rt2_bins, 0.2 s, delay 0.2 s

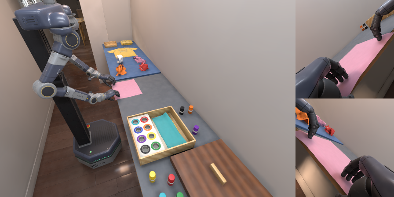R 277 -114 4, 47 23 -85, 76 38 52, 37, tips 14 21 124, 21 73 125, 4 73 125, -13 74 122, -27 75 110. L 288 94 5, 43 -29 -85, -71 47 -52, 37, tips 15 -21 124, 21 -73 126, 4 -73 126, -13 -74 122, -27 -75 109. Base. Camera 188 -1102 750, 29 72 -63, 92 -38 -1

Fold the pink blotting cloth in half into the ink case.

0 129 128 126 135 114 128 157 128 128 128 128 128 128 128 128 128 128 128 128 128 128 128 129 128 127 119 114 128 157 128 128 128 128 128 128 128 128 128 128 128 128 128 128 128 128 128 128
